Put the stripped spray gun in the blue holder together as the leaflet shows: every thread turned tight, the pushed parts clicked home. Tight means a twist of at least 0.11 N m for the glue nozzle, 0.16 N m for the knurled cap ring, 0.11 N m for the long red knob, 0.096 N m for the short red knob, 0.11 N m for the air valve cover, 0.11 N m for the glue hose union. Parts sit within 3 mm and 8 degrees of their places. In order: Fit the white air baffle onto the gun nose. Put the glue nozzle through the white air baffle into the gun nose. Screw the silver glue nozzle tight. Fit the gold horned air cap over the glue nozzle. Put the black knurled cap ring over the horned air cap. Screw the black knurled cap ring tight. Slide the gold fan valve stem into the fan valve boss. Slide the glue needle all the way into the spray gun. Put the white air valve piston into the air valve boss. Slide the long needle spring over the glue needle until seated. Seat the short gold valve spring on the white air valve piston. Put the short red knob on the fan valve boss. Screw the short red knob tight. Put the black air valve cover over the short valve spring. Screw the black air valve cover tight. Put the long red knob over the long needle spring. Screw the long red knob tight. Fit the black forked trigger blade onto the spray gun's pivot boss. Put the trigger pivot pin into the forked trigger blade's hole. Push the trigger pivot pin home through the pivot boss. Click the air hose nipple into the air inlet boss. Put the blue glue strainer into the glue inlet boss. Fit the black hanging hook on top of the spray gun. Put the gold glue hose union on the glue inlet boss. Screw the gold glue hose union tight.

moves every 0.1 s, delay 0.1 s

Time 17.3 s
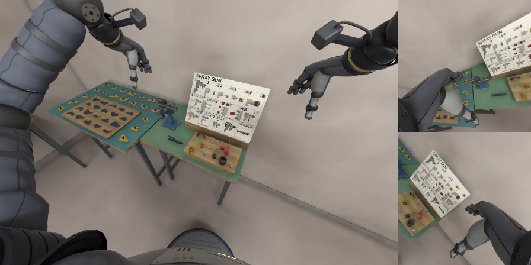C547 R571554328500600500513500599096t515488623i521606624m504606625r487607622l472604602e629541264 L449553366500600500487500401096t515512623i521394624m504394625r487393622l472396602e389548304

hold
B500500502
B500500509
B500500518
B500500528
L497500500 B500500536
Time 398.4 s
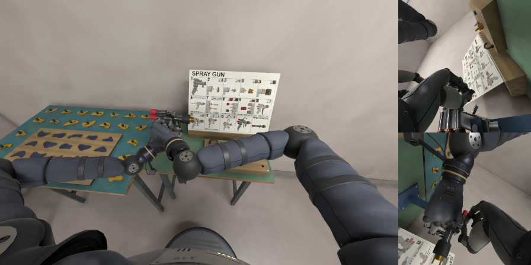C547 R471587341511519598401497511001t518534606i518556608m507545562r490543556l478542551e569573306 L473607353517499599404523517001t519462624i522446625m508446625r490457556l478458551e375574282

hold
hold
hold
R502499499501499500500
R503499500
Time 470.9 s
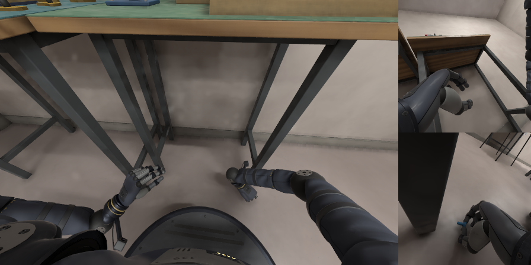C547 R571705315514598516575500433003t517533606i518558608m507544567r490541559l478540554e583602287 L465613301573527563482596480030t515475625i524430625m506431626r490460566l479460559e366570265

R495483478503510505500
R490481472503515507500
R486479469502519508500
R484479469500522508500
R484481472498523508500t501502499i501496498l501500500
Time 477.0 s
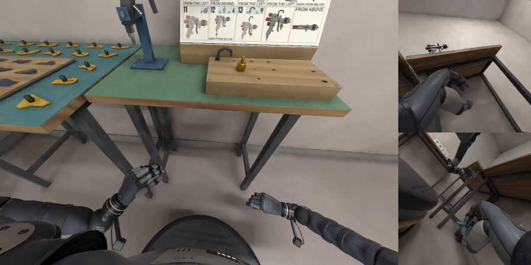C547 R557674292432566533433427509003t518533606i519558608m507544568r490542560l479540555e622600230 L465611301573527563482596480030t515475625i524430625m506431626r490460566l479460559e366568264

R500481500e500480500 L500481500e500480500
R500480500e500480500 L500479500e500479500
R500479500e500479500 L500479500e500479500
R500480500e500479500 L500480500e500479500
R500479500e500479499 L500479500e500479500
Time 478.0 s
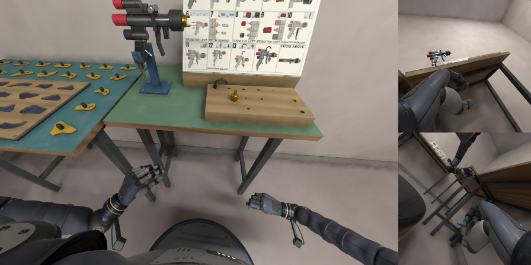C547 R557674292432566533433426509003t518533606i519558608m507544568r490542560l479540555e622601230 L465611301573527563482596480030t515475625i524430625m506431626r490460566l479460559e366569264

R500478500e500479500 L500478500e500478500
R500479500e500479500 L500479500e500479500
R500480500e500479500 L500479500e500479500
R500480500e500480500 L500480500e500480500
R500480500e500480500 L500481500e500480500
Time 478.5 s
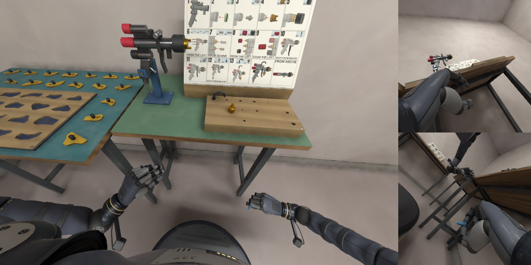C547 R557674292432566533433427509003t518533606i519558608m507544568r490542560l479540555e622601230 L465611302573527563482596480030t515475625i524430625m506431626r490460566l479460559e366569264

R500480500e500480500 L500480500e500480500
R500480500e500480500 L500479499e500479500
R500480500e500480500 L500480500e500480500
R500480500e500480500 L500480500e500480500
R500480500e500480500 L500480500e500480500
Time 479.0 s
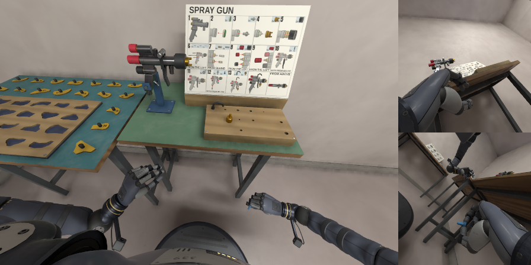C547 R557674292432566533433426509003t518533606i519558608m507544568r490542560l479540555e622600230 L465611302573527563482596480030t515475625i524430625m506431626r490460566l479460559e366568264

R500480500e500480500 L500480500e500480500
R500481500e499481500 L500481500e500481501
R500484500e498483501 L500484500e501482502
R500487500e497485501 L500487500e502485502
R500490500e498488501 L501490500e501489501
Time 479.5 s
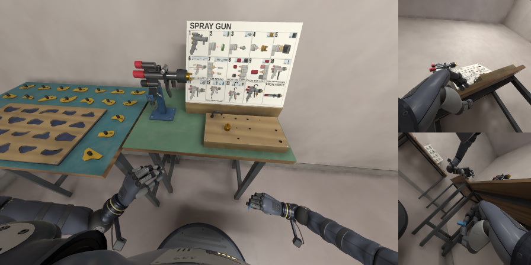C547 R557675292432566533433426509003t518533606i519558608m507544568r490542560l479540555e621601230 L464612301573527563482596480030t515475625i524430625m506431626r490460566l479460559e366569265

R500493500e500492500 L501493500e500493500
R500496500 L500496500e499496499
Le499498499
R500499500
hold
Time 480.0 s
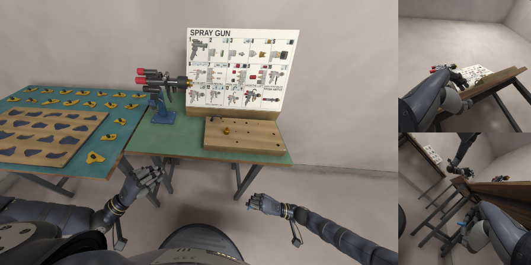C547 R557676292432566533433426509003t518533606i519558608m507544568r490542560l479540555e621602230 L465613301573527563482596480030t515475625i524430625m506431626r490460566l479460559e366571265

hold
R500499500 L500499500
R500496500e500496500 L500496500e500495501
R500490500e500490500 L500490500e500489501
R500484500e500484500 L500484500e500483500
R500479500e501479499 L500479500e499479499
R500474500e503476498 L500474500e498475497
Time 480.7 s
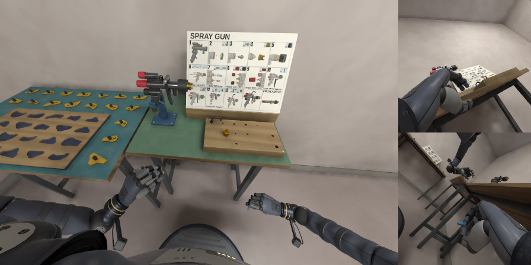C547 R557676292432566533433426509003t518533606i519558608m507544568r490542560l479540555e621602230 L465613301573527563482596480030t515475625i524430625m506431626r490460566l479460559e366570265

R500474500e503476498 L500475500e498476497
R500478499e501478499 L500478499e499478499
R500480500e500480500 L500480499e500479500
R500482500e499481500 L500481500e500480501
R499481500e499481500 L500481500e500480501
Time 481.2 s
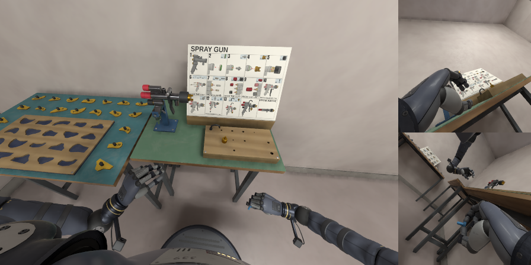C547 R557674292432566533433427509003t518533606i519558608m507544568r490542560l479540555e622601230 L465611301573527563482596480030t515475625i524430625m506431626r490460566l479460559e366569264

R499480500e500479500 L500480500e500479500
R500479500e500479500 L500479500e500479500
R501479500e501479500 L500479500e500479500
R500480500e500480500 L500480500e500480500
R500479500e500479500 L500479500e500479499
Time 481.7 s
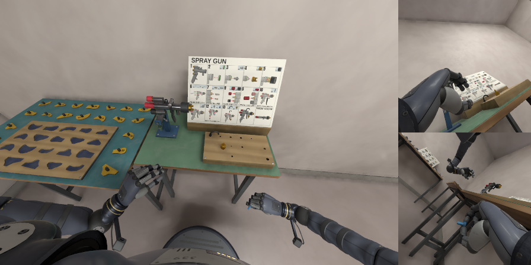C547 R557674292432566533433426509003t518533606i519558608m507544568r490542560l479540555e622601230 L465611301573527563482596480030t515475625i524430625m506431626r490460566l479461559e366569264

R500478500e500478500 L500479500e500478500
R500480500e500479500 L500480500e500479501
R500484500e498483501 L500483500e501482502
R500489500e497487501 L500489500e502487502
R500495500
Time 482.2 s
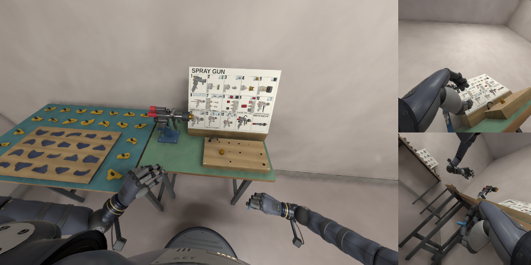C547 R557675292432566533433426509003t518533606i519558608m507544568r490542560l479540555e621601230 L465612301573527563482596480030t515475625i524430625m506431626r490460566l479460559e366570265

L500499500
hold
hold
hold
R500490500 L494495512501498502500
